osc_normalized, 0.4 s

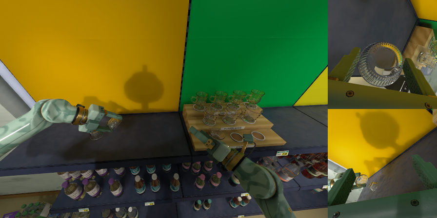R 379 -158 169, 84 53 2, 41 -62 -67, 95. L 478 201 140, 36 -64 -68, 21 -65 73, 72. Base. Camera 99 -5 499, 80 -5 -60, -6 -100 0

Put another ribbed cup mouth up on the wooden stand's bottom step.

[-0.008, 0.189, 0.081, 0.306, 0.129, 0.095, -0.74, -0.109, -0.449, 0.150, -0.295, 0.249, 0.217, -0.18, 0.000, 0.000, 0.000]
